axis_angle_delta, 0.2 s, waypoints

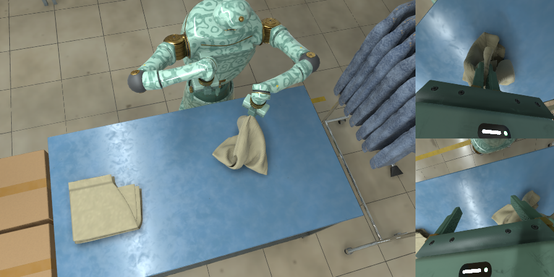R 377 -166 228, 0 0 -100, 0 100 0, 110. L 511 30 182, -1 -1 -100, 74 68 -1, 6. Base. Camera 1141 -436 1497, -39 16 -91, 27 96 6

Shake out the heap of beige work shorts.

right position: 0.0 0.0 0.0
left position: 0.9 0.0 3.2; rotation: 0.00 0.02 1.00 4.3; gripper: 0.5
base: 0.0 0.0 0.0
